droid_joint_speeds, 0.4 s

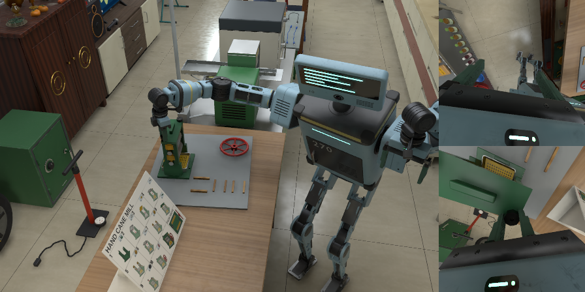R joints -46 111 80 54 91 -99 7, 488 -657 258, 0 0 -100, 37 93 0, 29. L joints 19 130 41 103 -42 106 -142, 348 334 493, 0 0 -100, 0 -100 0, 110. Torso joints 420. Base. Camera 1457 558 1390, -58 -53 -62, -65 76 -3

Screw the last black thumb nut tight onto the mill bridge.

[0.07, 0.01, -0.12, -0.01, 0.06, 0.03, 1.95, 0.79, 0.00, 0.00, 0.00, 0.00, 0.00, 0.00, 0.00, 0.00, 0.000, 0.000, 0.000, 0.000]
